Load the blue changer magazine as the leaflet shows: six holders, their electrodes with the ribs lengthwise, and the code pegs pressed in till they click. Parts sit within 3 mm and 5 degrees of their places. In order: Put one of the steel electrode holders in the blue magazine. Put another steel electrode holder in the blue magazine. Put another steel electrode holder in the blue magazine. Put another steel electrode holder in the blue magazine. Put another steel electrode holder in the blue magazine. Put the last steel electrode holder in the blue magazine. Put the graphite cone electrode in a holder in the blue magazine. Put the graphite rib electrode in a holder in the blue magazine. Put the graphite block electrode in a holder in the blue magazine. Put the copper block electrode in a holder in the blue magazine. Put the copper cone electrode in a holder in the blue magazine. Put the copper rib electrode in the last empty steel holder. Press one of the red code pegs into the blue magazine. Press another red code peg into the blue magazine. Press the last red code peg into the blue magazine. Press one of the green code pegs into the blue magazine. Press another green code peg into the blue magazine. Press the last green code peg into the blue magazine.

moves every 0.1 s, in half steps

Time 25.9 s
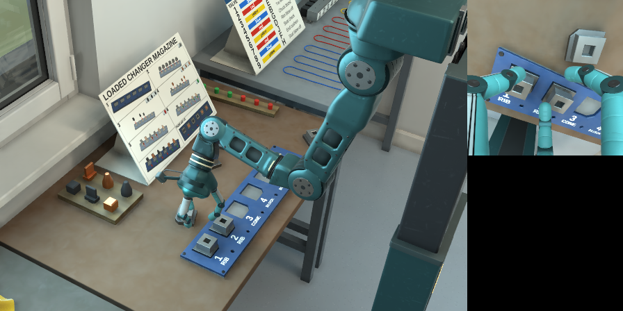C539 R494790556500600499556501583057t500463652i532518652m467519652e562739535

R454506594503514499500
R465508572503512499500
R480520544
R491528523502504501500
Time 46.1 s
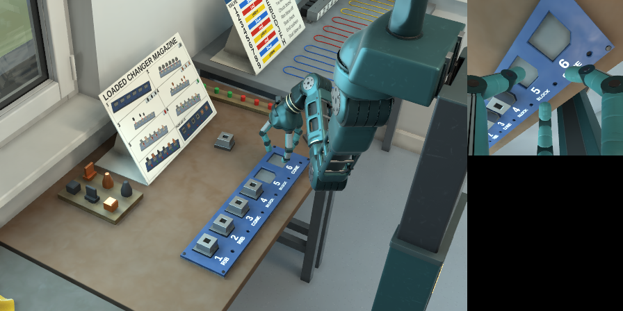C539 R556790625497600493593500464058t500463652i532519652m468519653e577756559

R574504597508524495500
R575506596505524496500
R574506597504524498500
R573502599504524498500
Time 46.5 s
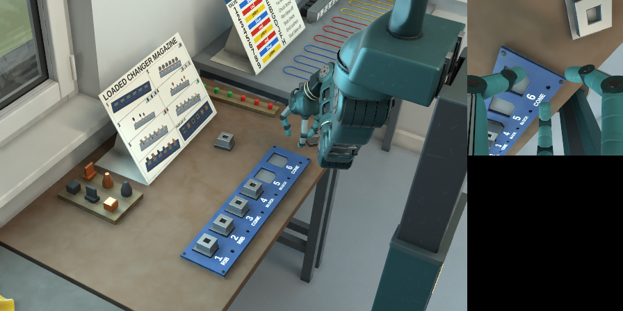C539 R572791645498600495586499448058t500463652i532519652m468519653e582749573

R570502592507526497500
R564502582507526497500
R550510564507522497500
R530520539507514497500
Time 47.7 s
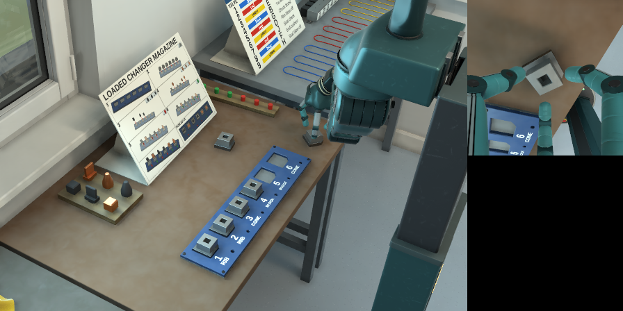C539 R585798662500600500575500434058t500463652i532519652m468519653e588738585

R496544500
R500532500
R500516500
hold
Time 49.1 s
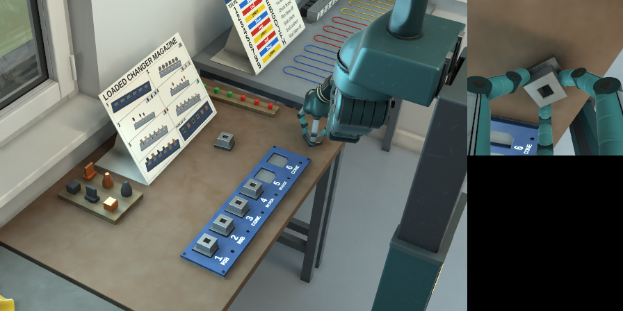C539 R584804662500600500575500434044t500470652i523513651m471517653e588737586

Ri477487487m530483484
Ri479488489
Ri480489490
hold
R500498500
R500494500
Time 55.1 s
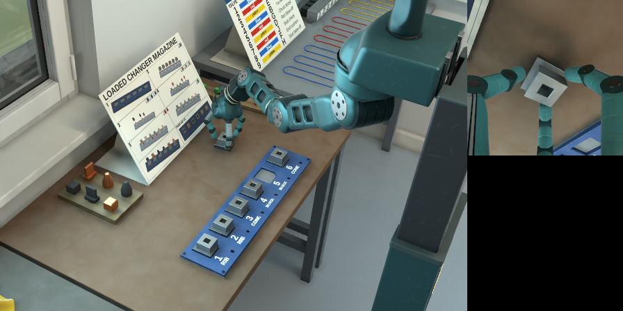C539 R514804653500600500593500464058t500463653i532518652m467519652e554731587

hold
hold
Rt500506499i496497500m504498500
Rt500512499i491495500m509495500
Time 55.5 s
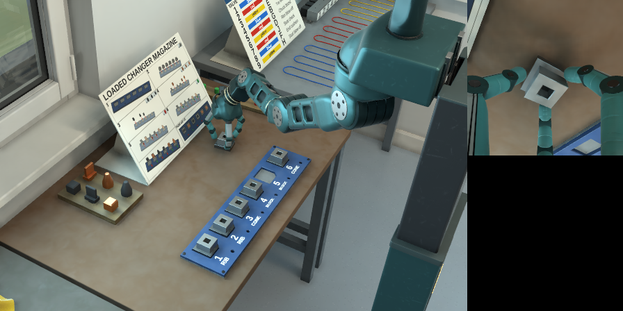C539 R514804653500600500593500464053t500466652i530517652m469518652e554731587

Rt500512500i490494500m510494500
Rt500499500i499500500m501500500
Rt500500499i494497497m507496497
hold
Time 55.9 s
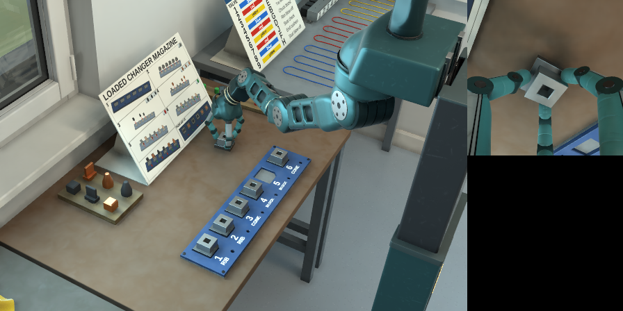C539 R514804653500600500593500464046t500471652i528516652m471517653e554731587

hold
Rt500503499i493496498m507496498
R500498500t500504499i492495498m507496498
R500496500t500505499m509495498
R500488500i490494497m510494497
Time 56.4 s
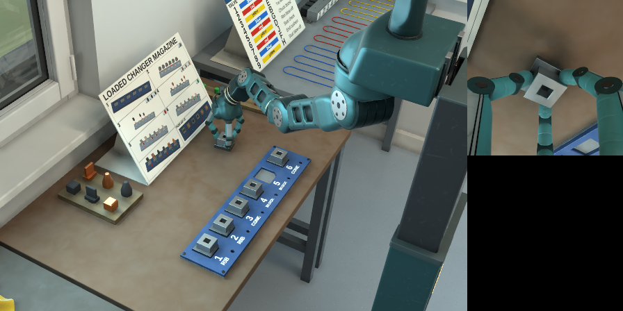C539 R514804653500600500593500464041t500474651i526515652m473515652e554731587

R500472500t500506498i489494496m511494496
R504460493i488493495m512493495
R513462480500502500500t500507497i487492494m513493495
R529468457498506499500t500508497i485492494m514492495
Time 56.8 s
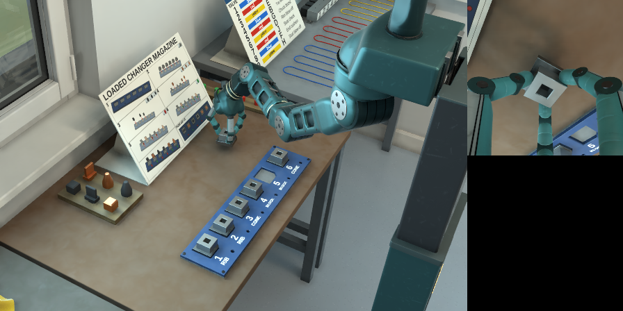C539 R515797651500600500593500463040t500474651i525515652m474515652e556736583

R544476433497508501500t500509497i485491494m515492494
R555480414497510498500t500509496i483491493m516491493
R562482404498512496500t500510496i482490492m517490492
R565484402498512496500t500511496i481490492m518490492
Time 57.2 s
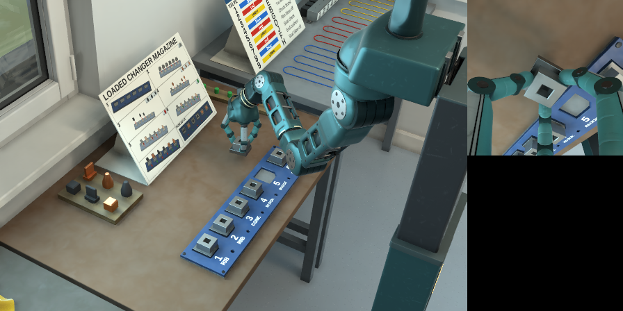C539 R527793633501600499590499456040t500475651i525514652m474515652e563750568

R570490405496508495500t500511495i480489490m519489491
R570498416497506498500t500512495i479489490m520489491
R567508433500506500500t500513495i478488490m522488490
R553518453502506504500t500513494i477488489m523488489
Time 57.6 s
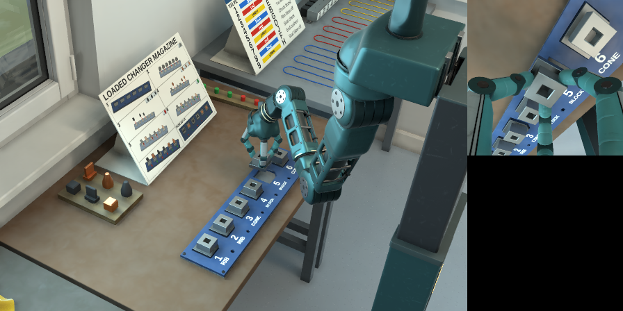C539 R541794617501600499588499452039t500475651i525514652m474515652e571759551

R533526473t500514494i476487488m524487488
R515524488502500501500t500515493i475487487m525487487
R504514498500500500500i474486486m526486487
R500502500t500516493i473486486m527486486
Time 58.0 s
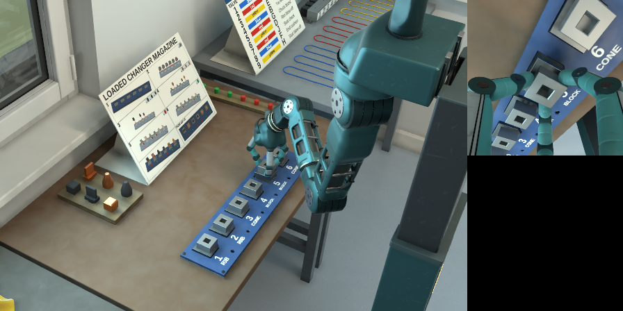C539 R544798615500600500587500451039t500476651i525514652m474515652e574761545

Ri473485485m527485486
hold
Ri473486485
R500500500i473486485m528485486
R500506500502500504500i472486485m528486486
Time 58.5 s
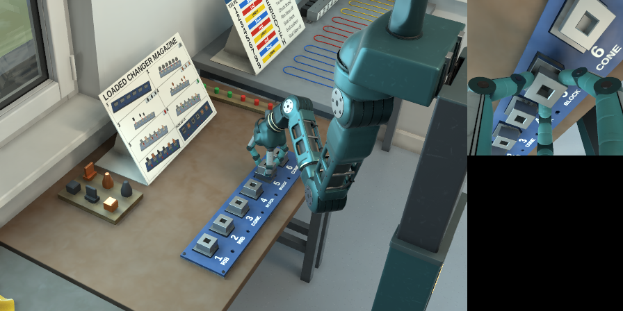C539 R544798615500600500587500451038t500476651i525514652m474515652e574761545

R500514500504500505500i472486485m528486486
R501518498502500504500i472486485m528486485
R501518498i472486485m528486485
R501510498i472486485m528486485
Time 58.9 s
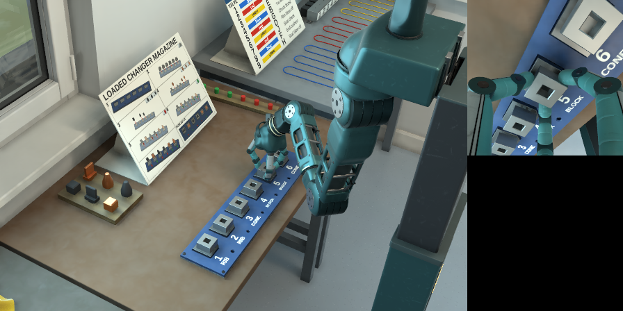C539 R544802615497600502587503451038t500476651i525514652m474515652e575761543

Ri472486485m528486485
R500500500i472486485m528486485
Ri472486485m528486485
R500502500t500512495i478489490m522489490
Rt500504498i492496497m508496497
Rt500499500i501500500m499500500
R500502500500500500500t500499500
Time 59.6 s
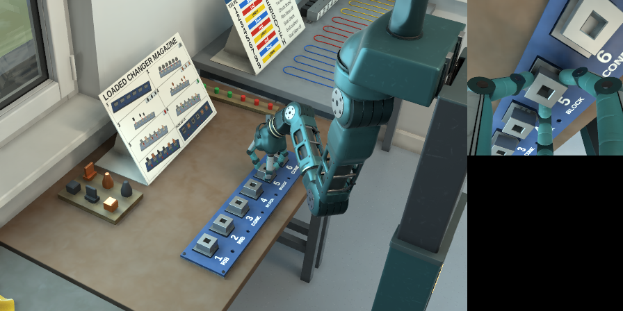C539 R544802615497600502587503451042t500474651i526515652m473516652e575761543

R500498500t500498500i501501500m499501500
R501482498t500498500i502501500m499501500
R498464499500498500500t500494500i504502500m496502500
R490452496500494500500t500493501i504502500
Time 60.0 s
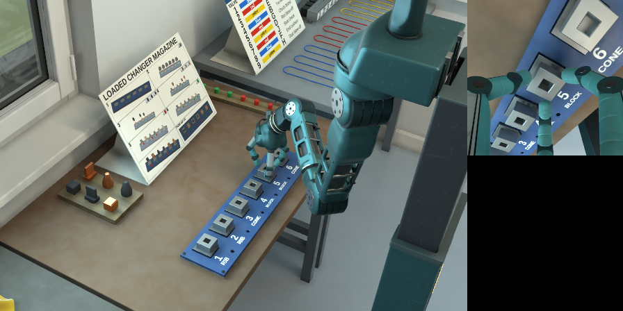C539 R544797615497600502588504452049t500470651i529517652m470517652e575761543

R476454490498484499500t500494501m498501500
R446462476498466496500t500496501
R417468463499448494500
R399474454499438494500
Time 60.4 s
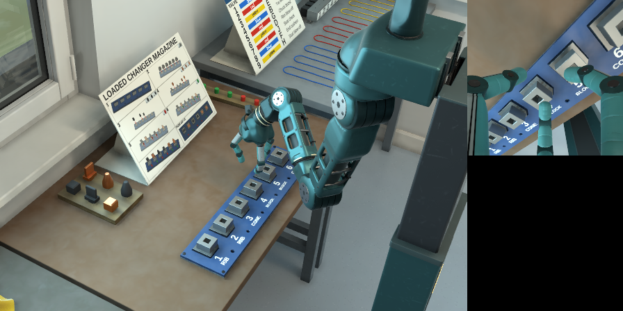C539 R531790609500600501597501478055t500465652i531518652m469518652e571760548

R391474452499436494500
R388474450500436496500
R389474448499438497500
R388474445499436497500
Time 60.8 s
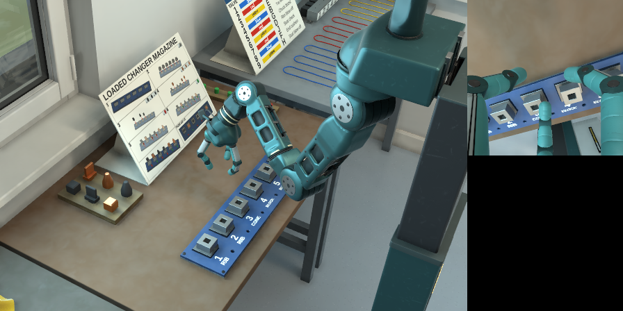C539 R511785599503600502598497518055t500465652i531518652m469518652e560757553

R388474445500436496500
R393474448501440494500
R400476452501444494500
R423480462500456496500
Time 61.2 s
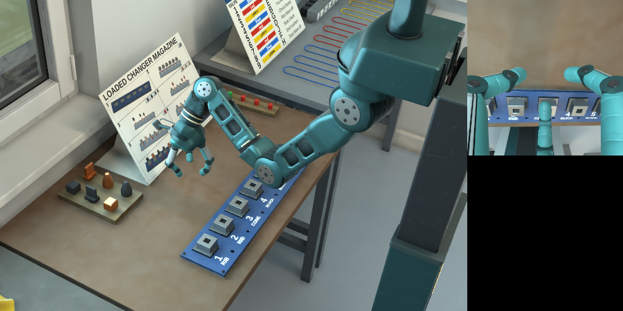C539 R487779587507600505579491561055t500465652i531518652m469518652e544750556

R447486472501470498500
R473492486501484498500
hold
hold
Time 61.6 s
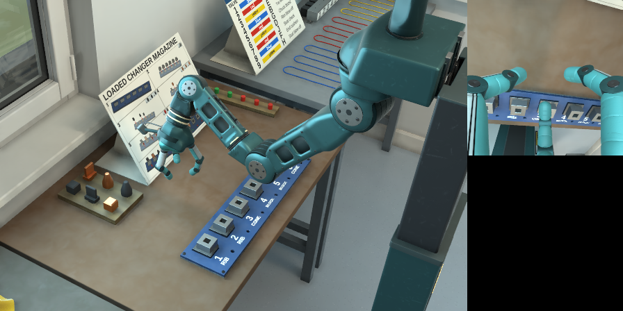C539 R482778585508599507572490569055t500465652i531518652m469518652e538746556

hold
hold
B501500500
B510500500
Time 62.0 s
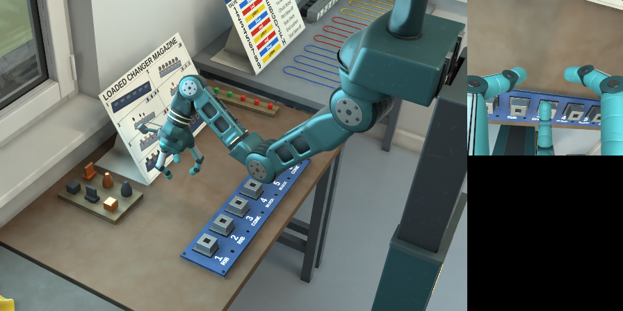C539 R482778585507600507572490569055t500465652i531518652m469518652e538746556

B525500500
B539500498
B543500497
B537500497
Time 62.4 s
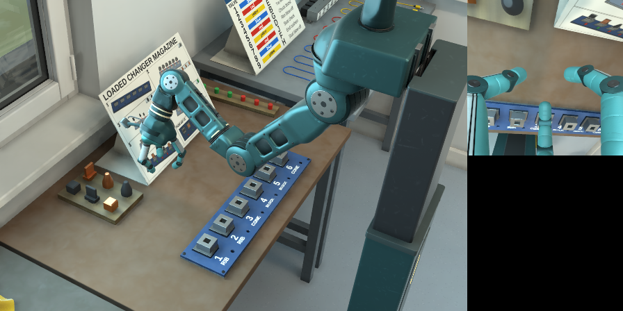C539 R468779592507600506572490569055t500465652i531518652m469518652e526746563

B522500498
hold
R513492494501500503500
hold
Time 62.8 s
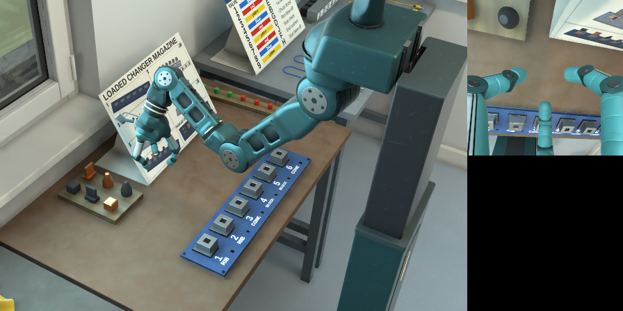C539 R467778594507600506572491569055t500465652i531518652m469518652e522746566

hold
hold
hold
R501498498
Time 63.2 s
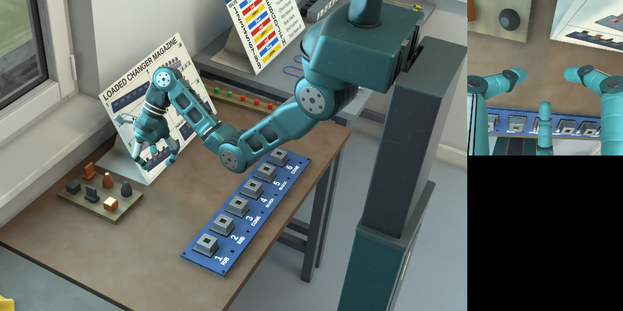C539 R465778594507600506572491569055t500465652i531518652m469518652e522746565

hold
hold
hold
R480508495497494501500
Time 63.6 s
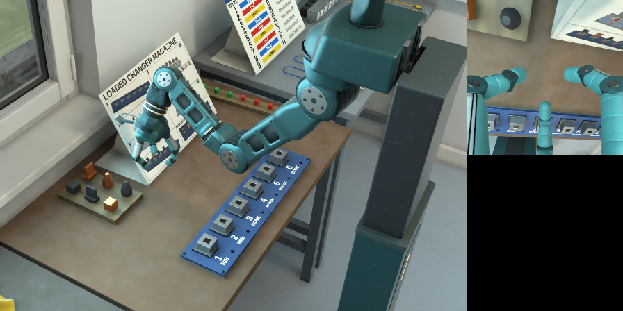C539 R465778594507600506572491569055t500465652i531518652m469518652e522746565

R457514485496486502500
R431522474498476499500
R414528468499470494500
R416528472500470493500
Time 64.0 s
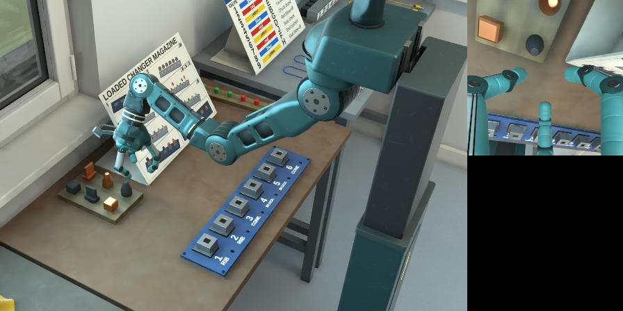C539 R451783588508599506558491581055t500465652i531518652m469518652e513740565

R432526481499474494500
R460530489498484496500
R482532496499492497500
R497522498
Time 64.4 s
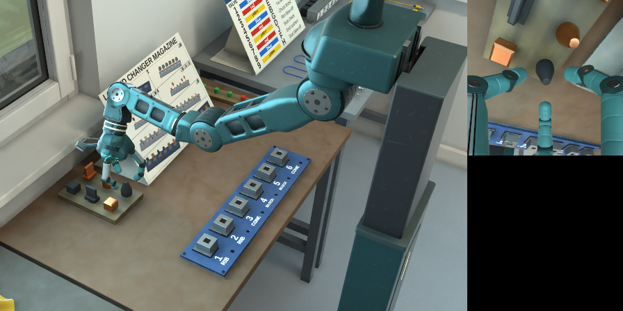C539 R443790586512599506549489586055t500465652i531518652m469518652e503731566

R498508499
hold
hold
R503512502501498503500t500502500i498499500m502499500
